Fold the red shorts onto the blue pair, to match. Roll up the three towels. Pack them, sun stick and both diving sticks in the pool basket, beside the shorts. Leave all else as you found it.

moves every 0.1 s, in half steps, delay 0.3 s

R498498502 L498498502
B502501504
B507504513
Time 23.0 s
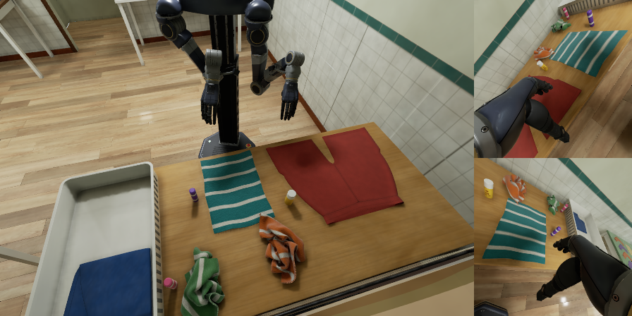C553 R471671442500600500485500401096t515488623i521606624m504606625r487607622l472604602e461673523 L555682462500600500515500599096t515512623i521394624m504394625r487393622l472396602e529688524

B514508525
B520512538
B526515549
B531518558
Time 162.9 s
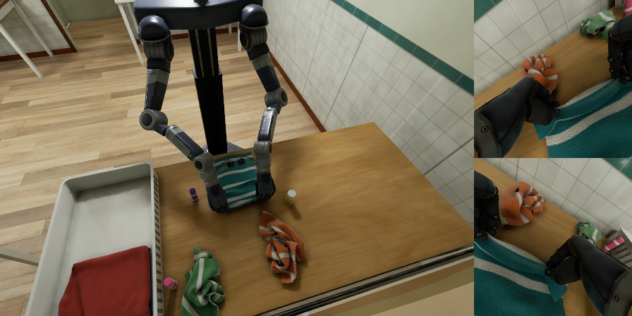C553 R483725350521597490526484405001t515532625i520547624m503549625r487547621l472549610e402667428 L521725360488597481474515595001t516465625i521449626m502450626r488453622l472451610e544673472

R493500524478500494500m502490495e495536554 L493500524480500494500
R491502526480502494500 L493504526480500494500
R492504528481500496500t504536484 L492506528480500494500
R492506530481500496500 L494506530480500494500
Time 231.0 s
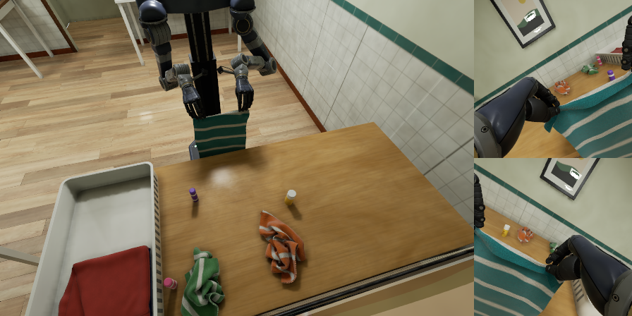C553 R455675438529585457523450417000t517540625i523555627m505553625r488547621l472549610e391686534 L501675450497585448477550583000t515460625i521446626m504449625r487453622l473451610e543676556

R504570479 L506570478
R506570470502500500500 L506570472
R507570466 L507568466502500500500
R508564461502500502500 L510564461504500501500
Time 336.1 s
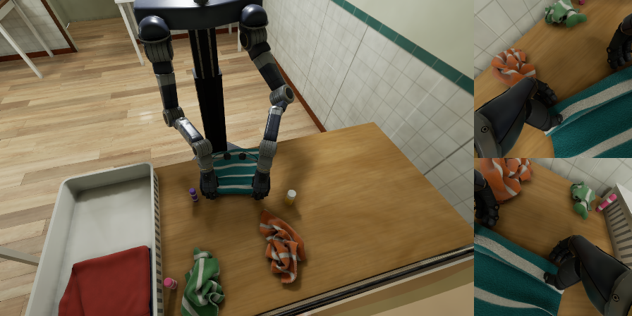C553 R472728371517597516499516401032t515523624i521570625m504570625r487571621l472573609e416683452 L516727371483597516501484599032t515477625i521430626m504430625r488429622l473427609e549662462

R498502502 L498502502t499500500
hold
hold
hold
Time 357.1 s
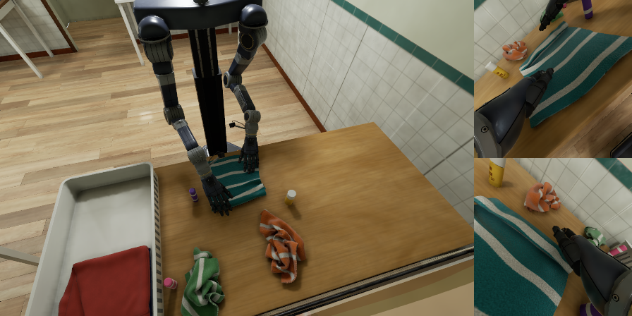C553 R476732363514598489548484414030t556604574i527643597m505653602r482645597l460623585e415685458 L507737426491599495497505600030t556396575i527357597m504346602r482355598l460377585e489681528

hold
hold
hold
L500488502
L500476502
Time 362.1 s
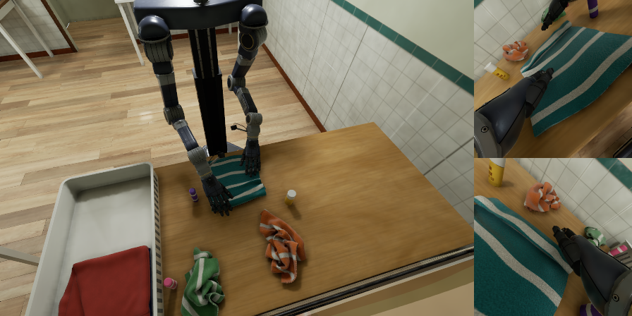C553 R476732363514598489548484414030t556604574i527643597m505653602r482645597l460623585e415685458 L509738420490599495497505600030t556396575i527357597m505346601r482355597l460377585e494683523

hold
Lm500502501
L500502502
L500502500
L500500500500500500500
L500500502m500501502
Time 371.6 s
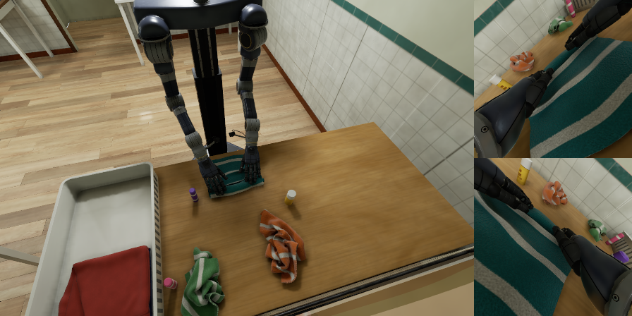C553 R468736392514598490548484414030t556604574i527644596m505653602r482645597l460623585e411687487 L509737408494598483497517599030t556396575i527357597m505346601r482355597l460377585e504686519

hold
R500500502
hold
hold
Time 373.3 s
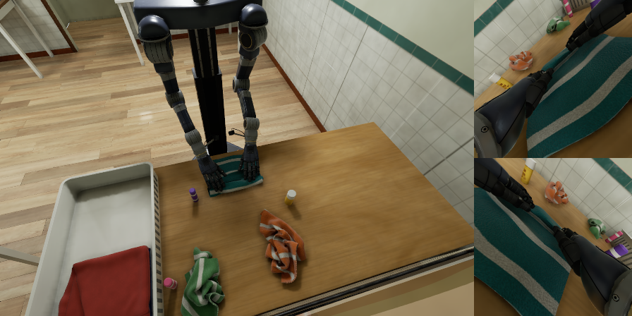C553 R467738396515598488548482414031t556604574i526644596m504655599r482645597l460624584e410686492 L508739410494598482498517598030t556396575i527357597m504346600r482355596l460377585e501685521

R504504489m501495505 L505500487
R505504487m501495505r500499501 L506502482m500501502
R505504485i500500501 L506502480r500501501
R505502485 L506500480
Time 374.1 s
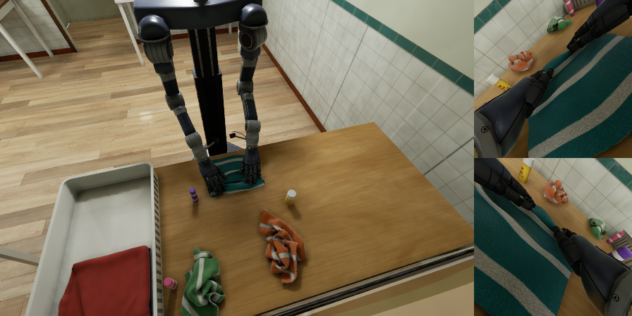C553 R468739391514598489548483414028t556604574i527644597m505650605r483644598l460623585e411687487 L510739405494598483498517599030t556396575i527357597m505346602r483356597l460377585e509687516

R504500483m499502497 L506502482
R505500485m499500499r500501500 L504500483
R505500485502500500500i500500499m499500500 L504500481r500501501
R505500485m500499500 L506500480502500502500
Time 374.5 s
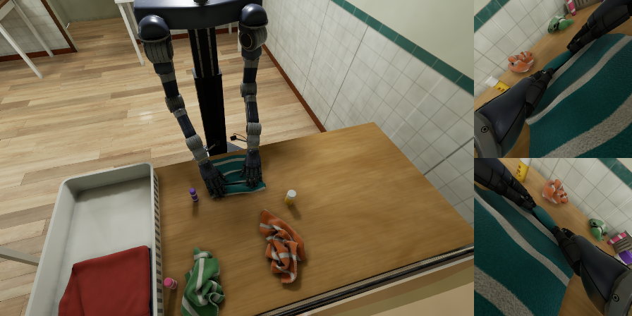C553 R469740387514598489548483414029t556604574i526644597m505652604r482644598l460623585e411688482 L511739401494598483498517599030t556396575i527357597m504346602r482355597l460377585e514688512

R504498483i501500500m500503495r500501499 L506502482
R504498483r500501498 L504502483
R505500487i500500501 L504500483m499502502
R503500493
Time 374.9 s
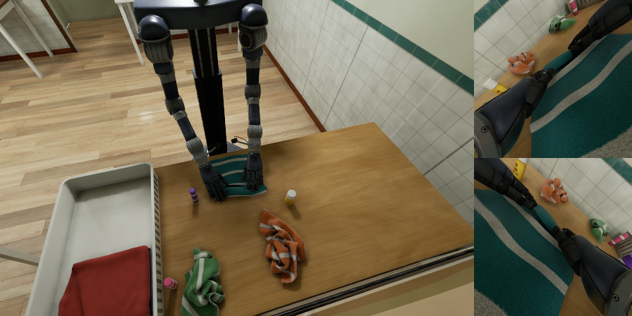C553 R471740383514598490548484414027t556604574i526644596m504649608r482645597l460623585e412688478 L512739396494598483498517599030t556396575i527357597m504346602r482355598l460377585e520688508

R500500498500500502500r500501498 L500502498
Lr500501501
R500498502m500499500
R500496502m500503496r500502497 Lm500501501
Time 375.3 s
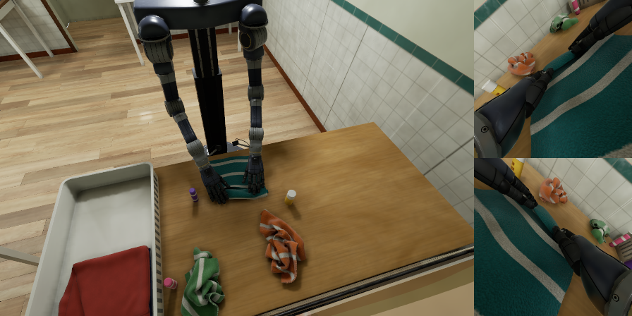C553 R471740381514598490548484414028t556604574i527644597m504650606r483644599l460623585e412688475 L513739393493598483498517599030t556396575i527357597m504347602r482355598l460377585e522687505

R500486500498500498500
R500476500
R498476502
R498480509
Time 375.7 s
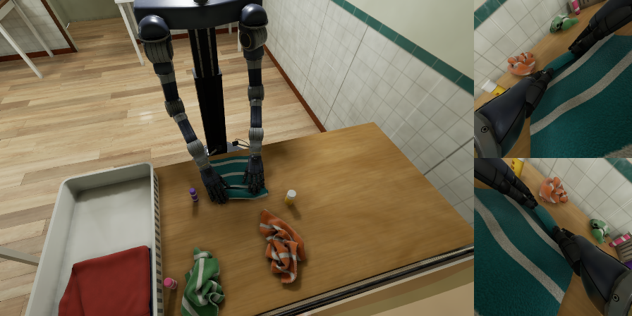C553 R471739381514599490548485414028t556604574i527644597m504649608r483642601l460623585e412688475 L513739393493598483498517599030t556396575i527357597m504347602r482355598l460377585e522687505

R494486522
R491492533
R489496535498500500500
R491500535
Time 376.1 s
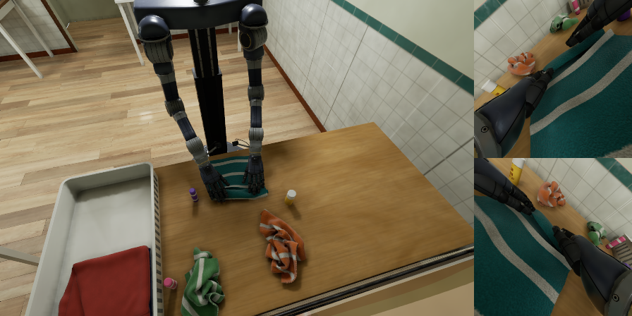C553 R471734382514598489548483414028t556604574i527644597m504650606r483642601l460623585e412688478 L513739393493598483498517599030t556396575i527357597m504347602r482355598l460377585e522687505

R492506528 Lr500501500
R494512522 Lm499500501
R497516513
R499516506 Lr500501501
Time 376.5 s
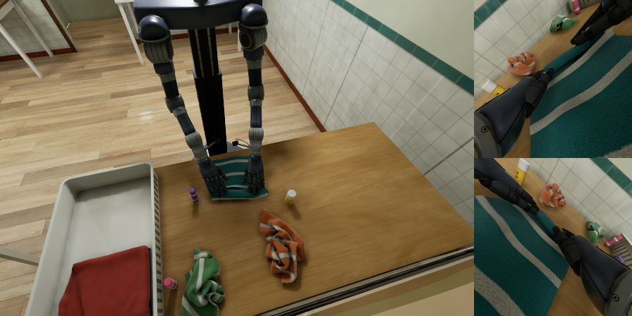C553 R469734389514598488548483414028t556604574i527644597m504650606r483642601l460623585e411687486 L513739393493598483498517599030t556396575i527357597m504347602r482355597l460377585e523687505

R499516504 Lm499500500r500501502
R499516504m500503495 Lm500500499
R498512502m500500499r499503496
R500508502m500501498r499504495
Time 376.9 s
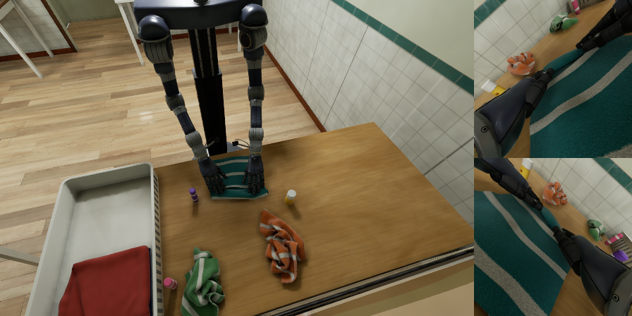C553 R468737391514598488548483414028t556604574i527644597m504651606r483642601l460623585e410687487 L513739393493598483498517599030t556396575i527357597m504346601r482355596l460377585e523687505

Rm500501497
Rm500501496r499504494
Ri500500499m500501496r499503495 Lm500499498r500501502
Ri500500499m500502494r499503494 Lm500499497
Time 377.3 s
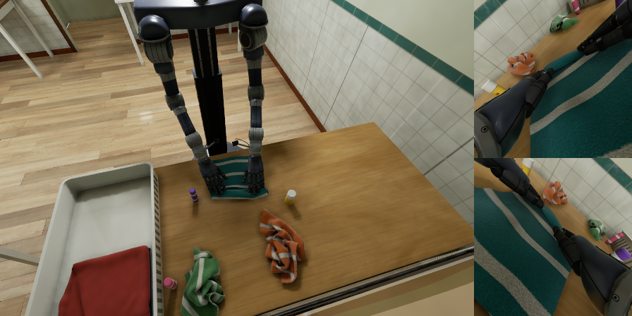C553 R468739391514598487548482414029t556604574i527644597m504652605r483644599l460623585e410687488 L513739393493598483498517599030t556396575i527357597m504347602r482355597l460377585e523687505

Ri500500499r499503494 Lm500499496r500502502
Ri501499499m500500499r499503493 Lm500498495r500501500
Rm500499503r499504492 Lm500498494
R498500502i501500497m500498504 Lm500500498r500501501
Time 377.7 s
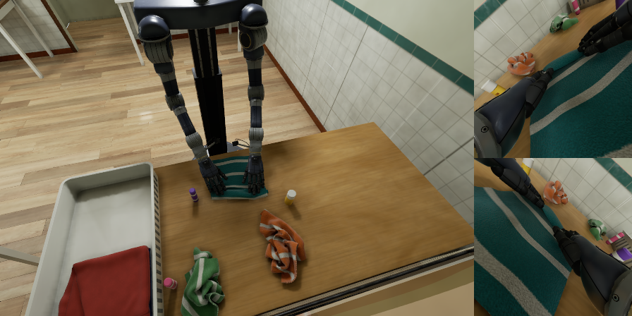C553 R469739391514598488548482414030t556604574i526643598m505655598r482646597l460623585e410687488 L513739393493598483498517599030t556396575i527357597m504346602r482355598l460377585e522687505

R498500502i500501497m500497506r500499502 Lm500501502r500502502
Rr501494509 Lm500502504
Ri499501500r501495508 Lm500502504r500502503
L500500502m500503504
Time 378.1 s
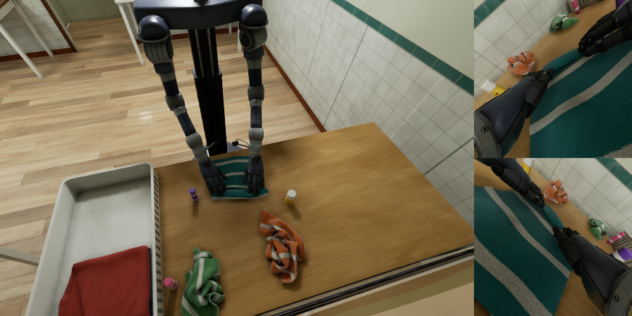C553 R468739392514598488548483414030t556604574i527643595m504655599r481650589l460623585e410687488 L513739393493598484498516599031t556396575i527357597m504344596r482355596l460377585e523687505

R500502502i500500501m500498503 Lm500502504
R500502500i500499503m500498503
R503502493m500497503r501499502
R505504485m500498502 Lm500502503
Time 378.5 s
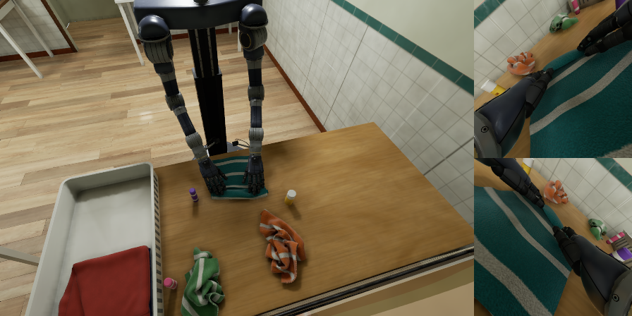C553 R468739392514598488548482414031t556604574i527644594m505654601r482646596l460623585e410687488 L513739393493598483498516599030t556396575i527357597m504346600r482355598l460377585e523687505

R506506480m499498502r500498502
R504506481r500499501
R504506483m499497503r500499501 Lr500502501
R504506481i500500499r500498502 Lm501502501
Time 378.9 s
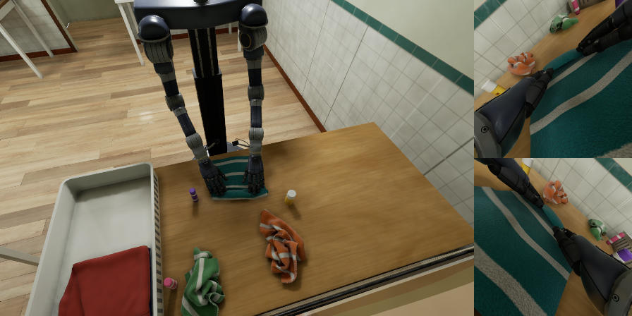C553 R469740389514598487548482414030t556604574i527644597m505654602r483646597l460623585e411688485 L513739393493598483498517599030t556396575i527357597m504346602r482355598l460377585e523687505

R504506481 Lm501501500
R504506483i500499500 Lm501501500
R504508489 Lm500502500
hold
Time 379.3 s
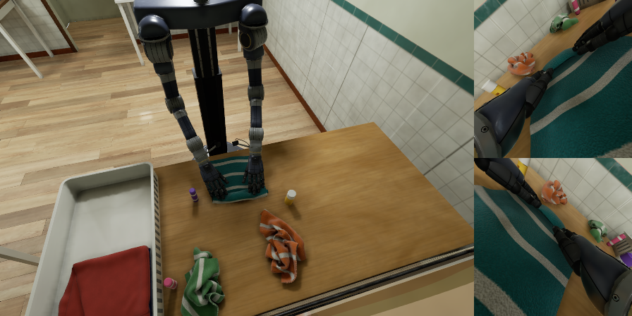C553 R470740385515598487548481414030t556604574i527644597m505653602r483645597l460623585e411688480 L513739393493598483498517599029t556396575i527357597m504347603r483356598l460377585e522687505

Rr499498502 Lm500500497r500500501
Rm498497503
Lm500501501
Ri499500500 Lm500502503
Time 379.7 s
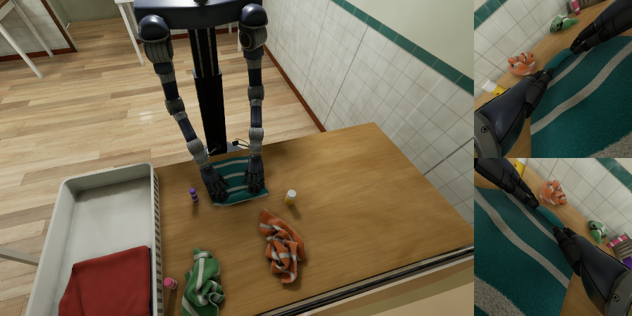C553 R471740383515598486548481414030t556604574i527643597m505654602r483645597l460623585e412688479 L513739393493598483498517599029t556396575i527357597m505348602r483356598l460377585e523687505

Rm499497504 Lr499501501
L500496498498500498500m500503504
Rm499497504 L501488494489498498500m500502503
Ri500500501 L503484485487498497500
L506486472491500496500m500499500
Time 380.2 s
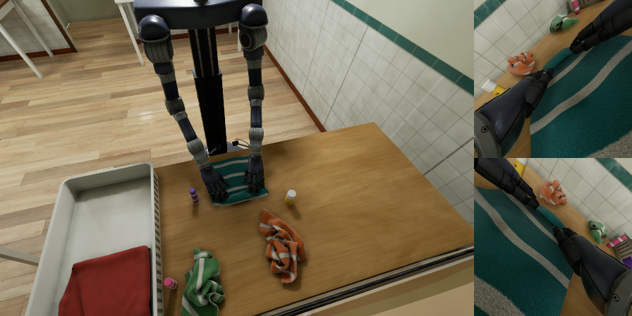C553 R471740383515598486548481415030t556604574i526643596m504654602r482645597l460623585e412688479 L513739393494598483498517599030t556396575i527357597m505347601r482355598l460377585e522687505

L510492461m500498499r501499499
L511498459498500500500m500498499
L512504461498500500500
Ri501500500r500499502 L510512463
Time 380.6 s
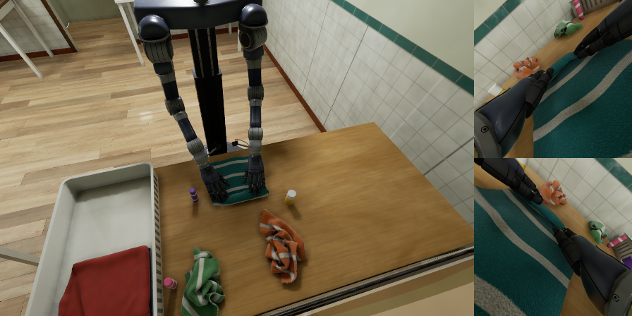C553 R471740383515598486548481415030t556604574i526644597m504654602r482645597l460623585e412688479 L514736388496597476498524597029t556396575i527357597m504348603r482356598l460377585e525687502

Rm500496504 L508516470498500500500m500499498
L504516483
L502518491
L501520496m500499498e510496488
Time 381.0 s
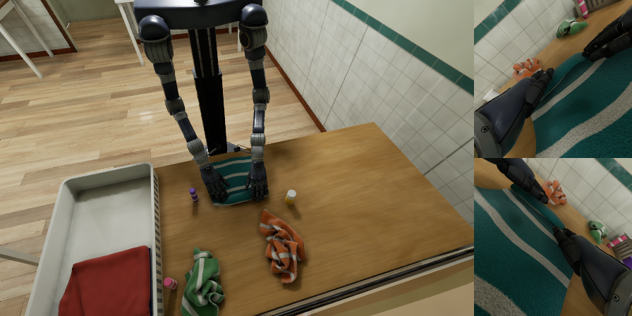C553 R471740383515598486548481414030t556604574i527644597m504654602r482645597l460623585e412688479 L517738379496597475498525597030t556396575i527357597m504346602r483355597l460377585e531685493

L500518500m500498497
hold
Rm500496505 Lm500497497
hold
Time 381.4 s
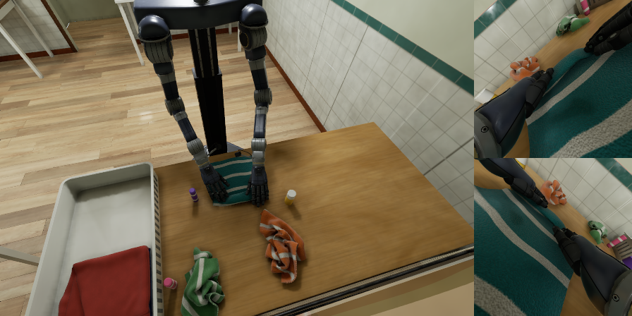C553 R471740383515598486548481414030t556604574i527644597m504654601r482645597l460623585e412688479 L517743377496597475498525597029t556396575i527357597m504349605r483355597l460377585e532684491

Ri499500501 Lm500497496
Rr500498501
R500498500500500500500 Lm500500499
R498492498r500497502 Lm500501501
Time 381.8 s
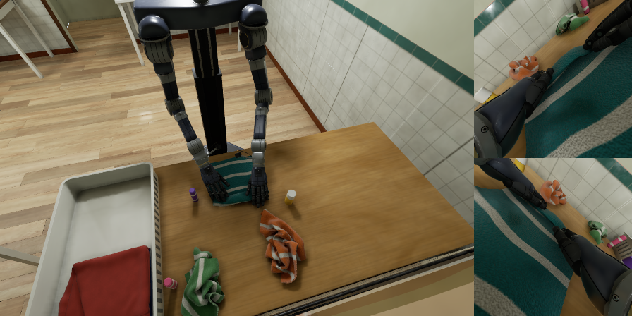C553 R471740383515598486548481414030t556604574i527644597m504654602r482645597l460623585e412688479 L517743377496597475498525597030t556396575i527357597m504346602r483355597l460377585e532684491

R497488497500500500500i500500499
R500486490498500498500
R502486481496500499500m500498501
R506488472496500499500m500501499r500502499
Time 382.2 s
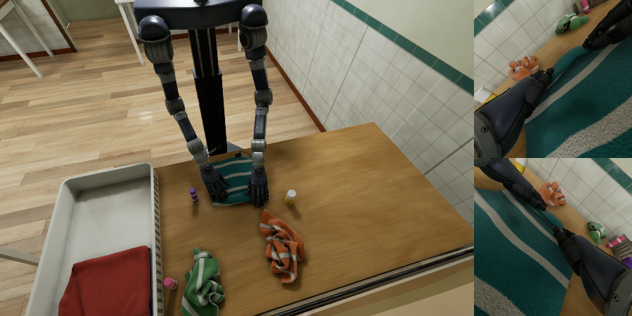C553 R471739382515598485548480415029t556604574i526643598m504652604r483643598l460623585e412688479 L517743377496597475498525597030t556396575i527357597m504346602r483355597l460377585e532684491

R509492465496500499500m500503496
R510498463m500503496
R510506463
R509510465m500501499
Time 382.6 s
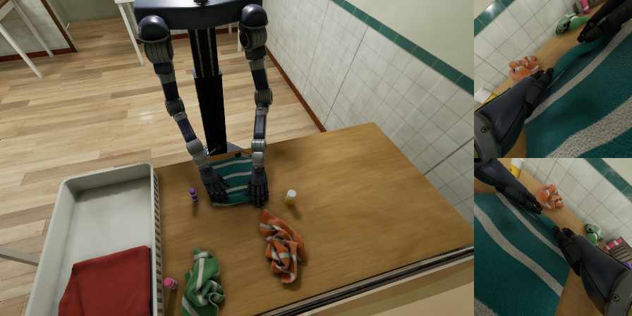C553 R472737377516597482548477415028t556604574i527643597m504651605r482644598l460623585e412688474 L517743377496597475498525597030t556396575i527357597m504347602r483355597l460377585e532684491

R508514472
R506516482
R502516491
R500518498
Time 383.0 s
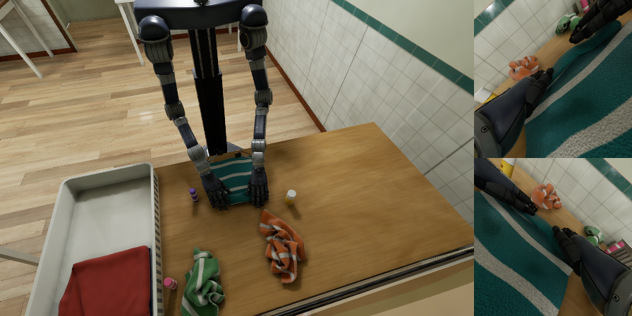C553 R474738369516597482548476416030t556604574i527643597m504653602r482645598l460623585e414687466 L517743377496597475498525597030t556396575i527357597m504347602r483355597l460377585e532684491

R500518500
R500512500
hold
hold
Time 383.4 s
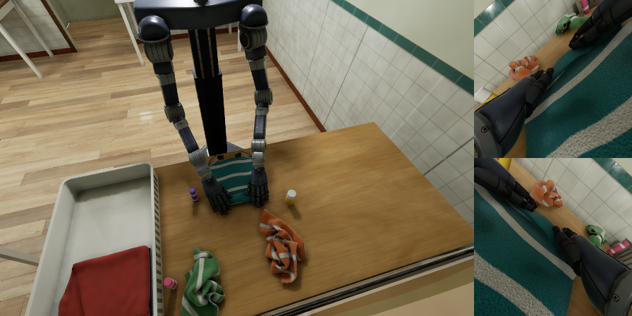C553 R475743366516597482548476415030t556604574i527643597m504653602r482645598l460623585e414686463 L517743377496597475498525597030t556396575i527357597m504347602r483355597l460377585e532684491

R498500502
L498498502
R498498509 L498498509
R496496517 L495496515
R494496520498502500500 L494494520
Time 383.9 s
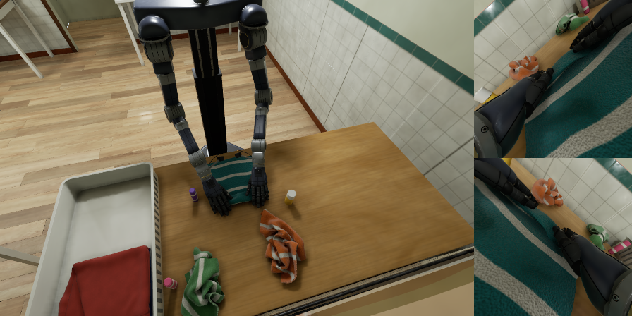C553 R475744366517597481548476416029t556604574i527643597m504653602r482645598l460623585e414686463 L517743377496597475498525597030t556396575i527357597m504347602r483355597l460377585e532684491

R494496520 L494494522
R496494519 L494496522
R494494520 L496498519500500498500
R494494520 L494498520
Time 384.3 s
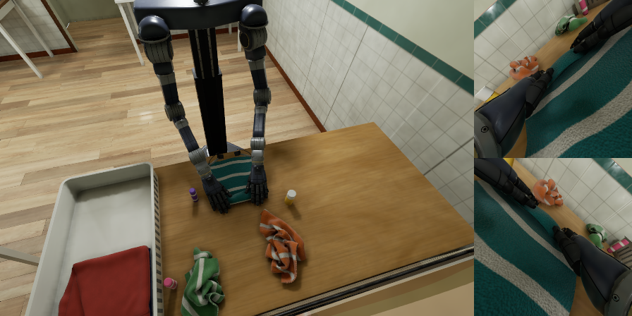C553 R474743370516597481547475415029t556604574i527643597m504653602r482645598l460623585e414687468 L516742381496597475498525597030t556396575i527357597m504347602r483355597l460377585e530685495

R494496520498500500500 L494496520
R496496519 L494496520498500500500
R496494519 L496496519
R496494519 L496496519
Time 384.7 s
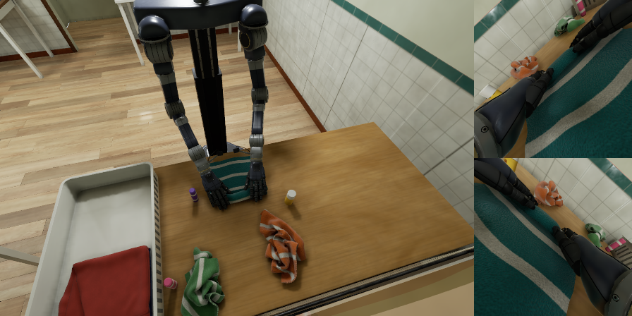C553 R473742374516597480547475416030t556604574i527643596m504653602r482645598l460623585e413688473 L515742385497597474498526597030t556396575i527357597m504347602r483355597l460377585e527687500

R494496520 L494496520
R494496520498500500500 L494494520
R494496520 L494496520
R497496513 L497496513
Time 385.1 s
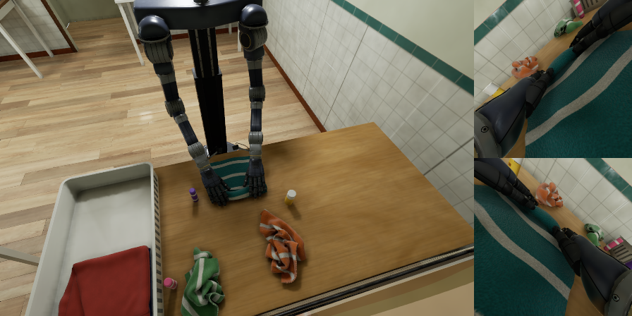C553 R472741378516597480547474416030t556604574i527643596m504653602r482645598l460623585e412688477 L514741389496596473498527596030t556396575i527357597m504347602r483355597l460377585e523687504

hold
hold
hold
hold
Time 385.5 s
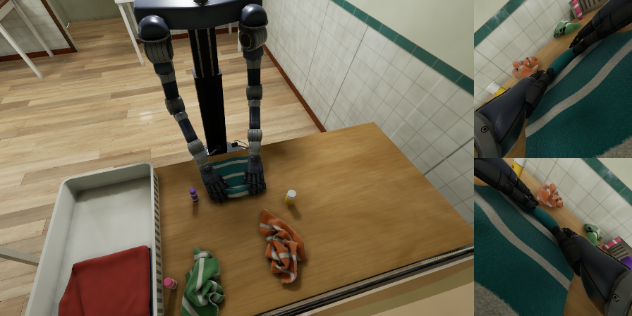C553 R471741381516596479547474416030t556604574i527643596m504653602r482645598l460623585e412688480 L513740391496596473498527596030t556396575i527357597m504347602r483355597l460377585e520688507

R498496511 L498498511
R496496519500498498500 L496496519
R494496522 L494496522
R494496520 L494496520
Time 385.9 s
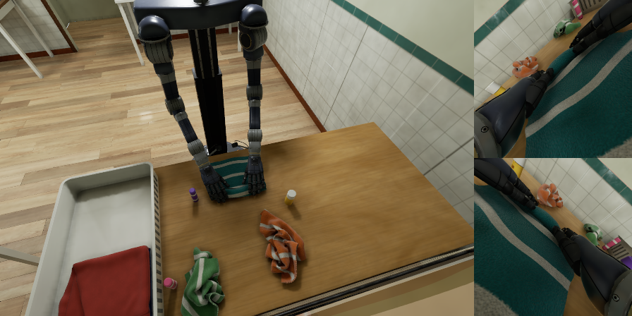C553 R471740381516597479547474416030t556604574i527643596m504653602r482645598l460623585e411688480 L513740392496596474498526596030t556396575i527357597m504347602r483355597l460377585e520688508

R494496518 L494496520
R494496520 L494496520
R494496520 L494498522
R494496520 L496496521
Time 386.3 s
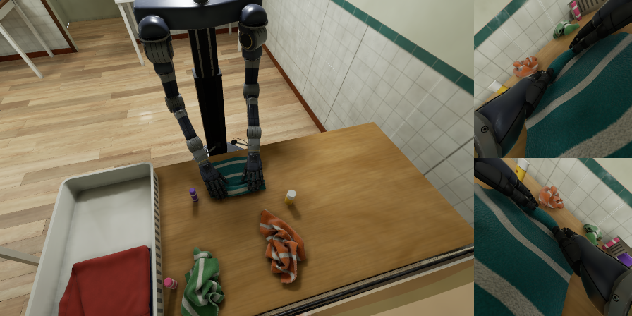C553 R470740385517596479548474416030t556604574i527643596m504653602r482645598l460623585e411688485 L512739396496596473498527596030t556396575i527356597m504347602r483355597l460377585e514688512

R496494519 L496496519
R494498520 L496496519
R494496520 L496498519
R494496520 L494496520
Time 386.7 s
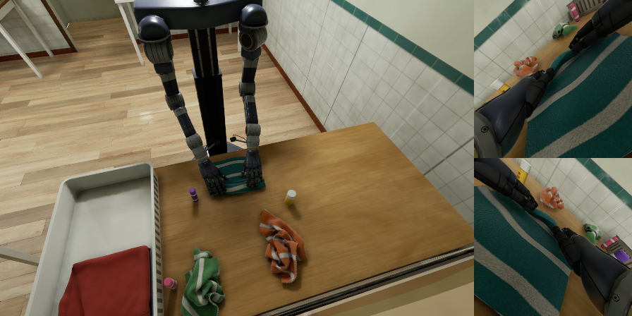C553 R469739390517596479548474416030t556604574i527643596m504653602r482645598l460623585e410687489 L511739400496596473498527596030t556396575i527356597m504347602r483355597l460377585e509687516

R496496519 L494496522
R496496519 L494498520
L497498513
hold
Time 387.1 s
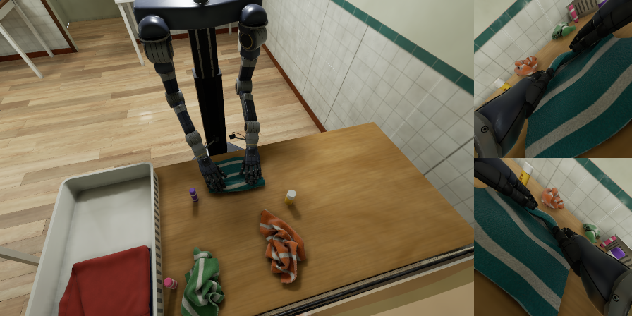C553 R468738394517596479548474416030t556604574i527643596m504653602r482645598l460623585e409686494 L510738404496596473498527596030t556396575i527356597m504347602r483355597l460377585e504686520

R500500502
hold
R499500504
R496498511 L497498507
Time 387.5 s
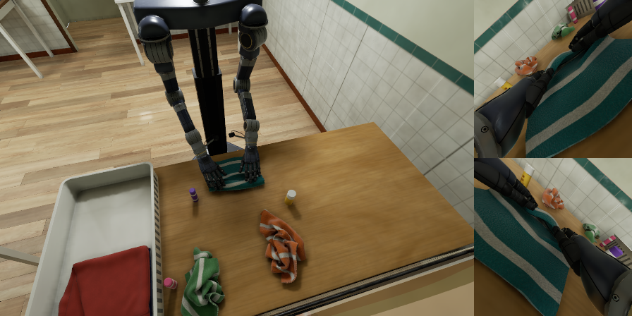C553 R468738395517596479548474416030t556604574i527643596m504653602r482645598l460623585e409686495 L509738406496596473498527596030t556396575i527356597m504346602r483355597l460377585e502686521

R496498517 L497498513
R494498520 L496500517
R494496520 L495500515
R494496522 L495500515e481494508
